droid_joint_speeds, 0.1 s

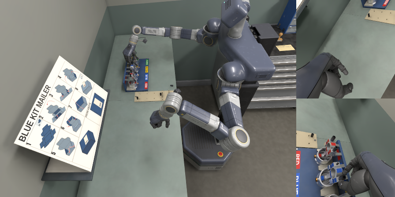R joints 39 78 -62 52 88 -76 -43, 646 -253 158, 0 0 -100, 63 77 0, 7, tips 16 31 125, 16 60 126, 7 45 72, -10 41 65, -21 40 57. L joints 78 87 -63 96 92 -96 -7, 419 372 241, -24 11 -96, -88 40 26, 12, tips 15 -27 124, 15 -65 125, 7 -43 74, -10 -40 66, -22 -39 60. Torso joints 590. Base. Camera 410 880 1074, 8 -64 -77, -100 -2 -9

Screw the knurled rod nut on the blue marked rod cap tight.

[0.00, 0.00, 0.00, 0.00, 0.00, 0.00, 0.00, 0.93, -0.045, 0.017, 0.001, 0.040, -0.017, 0.000, 0.000, 0.000, 0.000, 0.000, 0.000, 0.000, 0.000, 0.000, 0.000, 0.00, 0.00, 0.00, 0.00, 0.00, 0.00, 0.00, 0.88, 0.000, 0.000, 0.000, 0.000, 0.000, 0.000, 0.000, 0.000, 0.000, 0.000, 0.000, 0.000, 0.000, 0.000, 0.000, 0.000, 0.000, 0.000, 0.00]
